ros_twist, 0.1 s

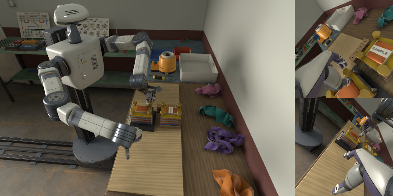R 628 -298 142, 0 1 -100, -41 91 1, 96, tips 15 -10 123, 24 103 125, 6 105 125, -10 40 66, -21 39 60. L 550 26 141, -1 0 -100, 7 -100 0, 34, tips 15 -22 124, 24 -71 126, 6 -71 125, -10 -41 66, -21 -40 59. Base. Camera 963 -698 807, -41 68 -61, 86 50 -2

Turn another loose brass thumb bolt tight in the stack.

right_twist: {linear: {x: 0.000, y: 0.000, z: 0.000}, angular: {x: 0.00, y: 0.00, z: 0.00}}
right_gripper: {position: 0.096}
right_thumb: {thumb_x: 0.000, thumb_y: 0.000, thumb_z: 0.000}
right_index: {index_x: 0.000, index_y: 0.000, index_z: 0.000}
right_middle: {middle_x: 0.000, middle_y: 0.000, middle_z: 0.000}
right_ring: {ring_x: 0.000, ring_y: 0.000, ring_z: 0.000}
right_little: {little_x: 0.000, little_y: 0.000, little_z: 0.000}
left_twist: {linear: {x: 0.000, y: -0.002, z: -0.004}, angular: {x: 0.00, y: 0.00, z: 0.00}}
left_gripper: {position: 0.034}
left_thumb: {thumb_x: 0.000, thumb_y: 0.000, thumb_z: 0.000}
left_index: {index_x: 0.000, index_y: 0.000, index_z: 0.000}
left_middle: {middle_x: 0.000, middle_y: 0.000, middle_z: 0.000}
left_ring: {ring_x: 0.000, ring_y: 0.000, ring_z: 0.000}
left_little: {little_x: 0.000, little_y: 0.000, little_z: 0.000}
cmd_vel: {linear: {x: 0.000, y: 0.000}, angular: {z: 0.00}}
